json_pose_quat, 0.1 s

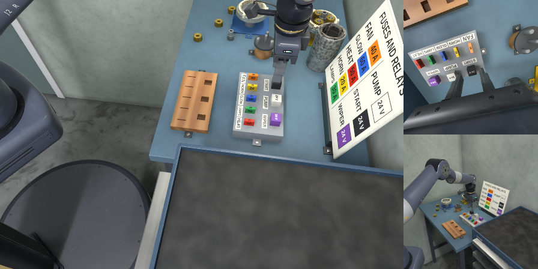R 594 -358 85, 0 0 -100, 84 54 0, 39. Base. Camera 86 -571 605, 40 37 -84, 66 -75 -1
{"arm": {"position": [0.594, -0.358, 0.085], "rotation": [0.002, -0.482, -0.876, 0.000], "gripper": 0.039}, "base": [0.000, 0.000, 0.000]}

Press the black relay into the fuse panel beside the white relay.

{"arm": {"position": [0.585, -0.341, 0.118], "rotation": [0.003, -0.482, -0.876, 0.001]}}
